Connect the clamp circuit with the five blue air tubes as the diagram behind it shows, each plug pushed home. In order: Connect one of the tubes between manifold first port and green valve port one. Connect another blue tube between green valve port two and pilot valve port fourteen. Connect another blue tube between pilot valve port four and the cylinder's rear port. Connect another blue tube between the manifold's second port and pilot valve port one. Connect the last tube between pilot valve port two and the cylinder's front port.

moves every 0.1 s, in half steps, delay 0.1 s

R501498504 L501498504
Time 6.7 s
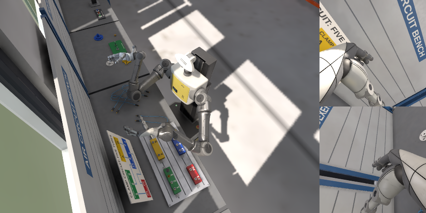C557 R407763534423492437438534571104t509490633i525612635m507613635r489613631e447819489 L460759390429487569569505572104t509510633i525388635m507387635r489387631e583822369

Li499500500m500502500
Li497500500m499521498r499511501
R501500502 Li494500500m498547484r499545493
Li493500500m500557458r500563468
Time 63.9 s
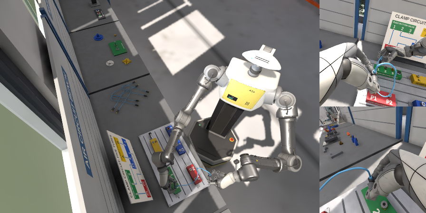C557 R529826304567570476465502406001t518540622i519565624m507549567r489547559e546796417 L580792316446571546563497578001t518460622i518434623m507451567r489454560e704786337

R501498504t502513495
R501504504501500497500t502513495m500500501r500500501
R501508504500500494500
R501508504
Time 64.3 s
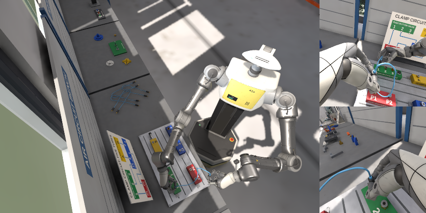C557 R529827304568569477465503406001t518540622i518565624m507549567r489547560e546796417 L580792316446571546563497578001t518460622i518434623m507451567r489454560e704786337

R501510504
R501510504
R503508501
R501504502502500499500
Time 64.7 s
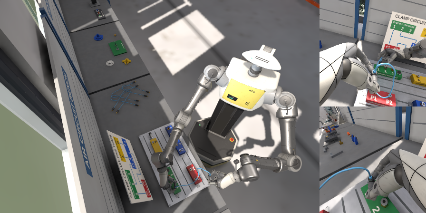C557 R529829304569568476465503406001t518540622i518565624m507549567r489547560e546796417 L580792316446571546563497578001t518460622i518434623m507451567r489454560e704786337

R503506503t502515493i503485492r500499500
Rt502518492i503483491
Rt503521490i504480489
Rt503524489i505478488
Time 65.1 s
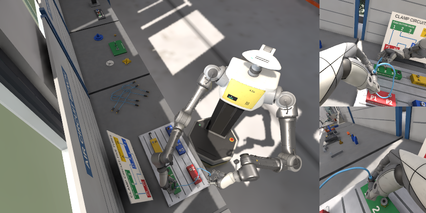C557 R529830304569568477465503406001t518540622i519565623m507549567r489546560e546795417 L580792316446571546563497578001t518460622i518434623m507451567r489454560e704786337

R501502504t503526487i505476485
Rt504527486i506475484
Rt503527486
Rt503527486
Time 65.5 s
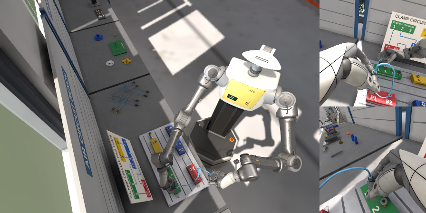C557 R529830304569568477465503406001t518540622i519565623m507549567r489546560e546795417 L580792316446571546563497578001t518460622i518434623m507451567r489454560e704786337

Rt503527486
Rt503527486
Rt503527486
Rt503527486
R503504503t503527486
R503506501501500502500t503527486
R503510501t503527487
R503516503t503527487
R503518503500500500500t503528486i505475485
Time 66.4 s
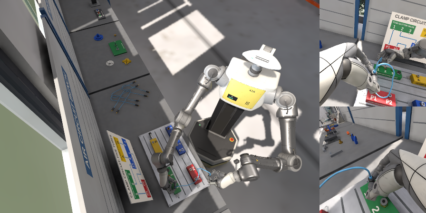C557 R529830304568569477465503406001t518539622i519564623m507549567r489546560e546795416 L580792316446571546563497578001t518460622i518434623m507451567r489454560e704786337

R503516501t503528486
Rt503528486
R501512504t503528486
Rt503528486
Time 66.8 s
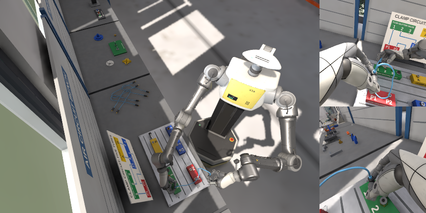C557 R529831304568569476465503406001t518539621i520564623m507549567r489546560e546795416 L580792316446571546563497578001t518460622i518434623m507451567r489454560e704786337

Rt503528486
R503506503t504528486
R503502503t504528486
Rt504528486
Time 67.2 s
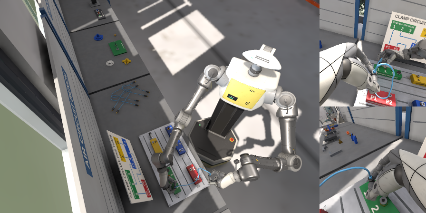C557 R529831304568569477465503406001t518539621i520564623m507549567r489546560e546796417 L580792316446571546563497578001t518460622i518434623m507451567r489454560e704786337

Rt504528486
Rt504528486
Rt504528486
R501498502t504528486
Rt504528486
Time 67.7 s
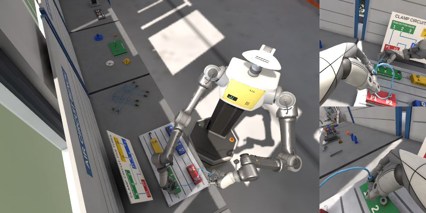C557 R529831304568569477465503406001t518540622i520564623m507549567r489546560e546796417 L580792316446571546563497578001t518460622i518434623m507451567r489454560e704786337

Rt504528486
Rt504528486
Rt504528486
Rt504528486
Rt504528486
Rt504528486
Rt504528486
Rt502515494i502487493
R503500501t500500499i500499500
Rt500499500i500501500
R503498503
R503492503498500501500t500499500i500501500
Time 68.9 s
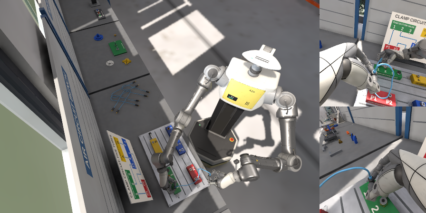C557 R529831304568569477465503406003t518538622i520566623m507549567r489546560e546796417 L580792316446571546563497578001t518460622i518434623m507451567r489454560e704786337

R503482501497500503500i500501500
R502472499498500505500t499495500i499505500m500500501r500500501
R502468499498500505500t499494500m500499506r500498505
R502474499497500503500i498502500r500497507
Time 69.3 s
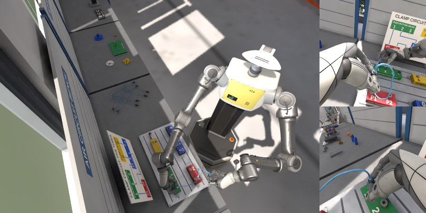C557 R529827304567570476465501406008t517535622i519569624m507549568r489546561e546796417 L579792316446571546563497578001t518460622i518434623m507451567r489454560e704786337

Ri499500500m500500506r500498507
Rm500500506r500499506
Rm500499506
Rm500500502
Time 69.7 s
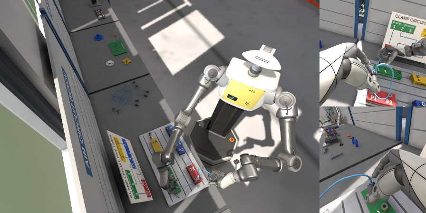C557 R529825303566571475465500406012t517531622i518570624m507548577r489543570e546796417 L580792316446571546563497578001t518460622i518434623m507451567r489454560e704786337

Rt500503500i500497500m500500502r500500501
R503498501t501504500i501495500m500500502
Rt501504500
Rt501504500i501495500
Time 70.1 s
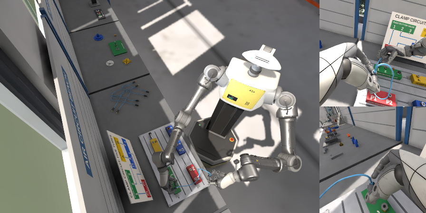C557 R529825303566571475465500406006t517535622i519566624m507547580r489543571e546796417 L580792316446571546563497578001t518460622i518434623m507451567r489454560e704786337

Rt501504500i500495500
Rt501504500i500495500
Rt501504500i500495500
R503500501t501504500i501495500
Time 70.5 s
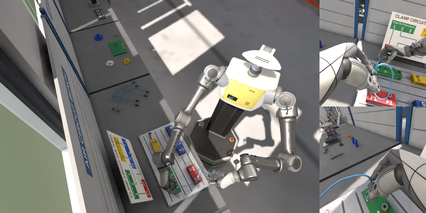C557 R529825303566571475465500406000t518539622i519561624m507547580r489543571e546796417 L580792316446571546563497578001t518460622i518434623m507451567r489454560e704786337

R501502502t501504501i501495500
R501506502t500499501i500499500
R500512504t501505498i501494497m500500499r500500499
R500518504t501506498i501493497m500500498r500500498
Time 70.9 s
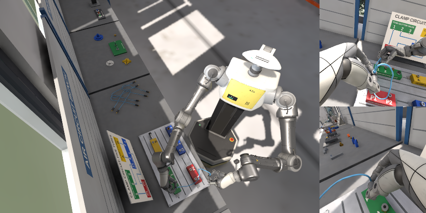C557 R529826303566571475465499406000t518541622i520558624m507547580r489543571e546796417 L580792316446571546563497578001t518460622i518434623m507451567r489454560e704785337

R500524504m500500497
R500534504r500501498
R501540504
R501544504m500500499
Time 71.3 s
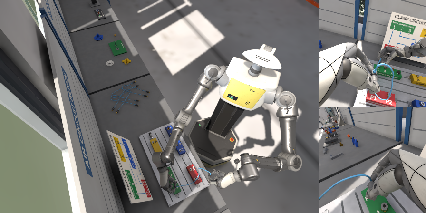C557 R529827304566571474465499406000t518541621i520558624m507547577r489544568e546795417 L580792316446571546563497578001t518460622i518434623m507451567r489454560e704785337

R503540501
Rt501508499i501493497m500500499r500500499
R503534501
R503526501t501510499i501492497m500500499r500500499
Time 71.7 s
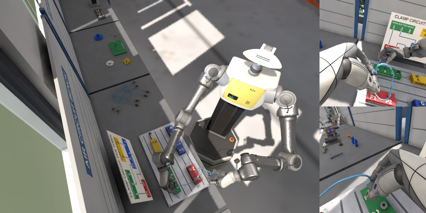C557 R529827303566571474465499406000t518540620i520557623m507547576r489544568e546795416 L580792316446571546563498578001t518460622i518434623m507451567r489454560e704785337

R501518504
R501510504t501511498i501490496m500500498r500500499
R501508504t501512498i501490495
R503508503t501513497i502489494r500500499
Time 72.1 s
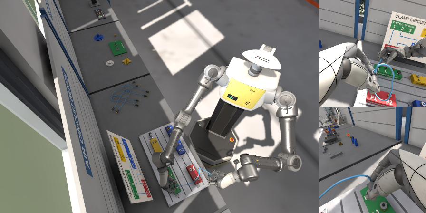C557 R529827303566571475465500406000t518540622i519557624m507547575r489544567e546796417 L580792316446571546563497578001t518460622i518434623m507451567r489454560e704786336

Rt501514496i502489494
Rt501514495i502488493m500500499r500500499
Rt502515495i503487493
Rt502516495i503486492
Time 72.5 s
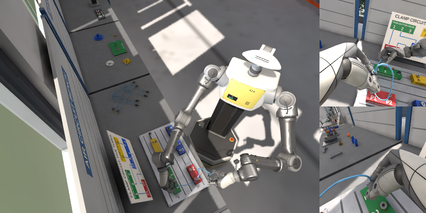C557 R529827303566571475465499406000t518540622i519557624m507547574r489544566e546796417 L580792316446571546563497578001t518460622i518434623m507451567r489454560e704786337

Rt502516494m500500499r500501499
R503506503t502515495i503487492 L498504501
R501500502t500506497i501496496m500500502r500500502 L493512503t501488494
R501496502t499495500i499509499r500499505 L481528507
Rt498489500i498515500r500499505 L468552512501498502500
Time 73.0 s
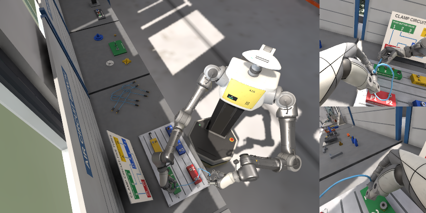C557 R529827303566571475465500406000t518540622i519557623m507547574r489545566e546796417 L578794316446571546563497578001t518460622i518435623m507451567r489454560e702787337

Rt498488501i498515501m499500502r500499504 L461574515499496503500t501488495
Rt499493501i499508501m499500502 L457592517499496503500t501487494i502511495
R501494504i500502500m500500505 L459598516499496503500t502484493i503514494
R498492505 L468592512501496502500t502481491i503517491
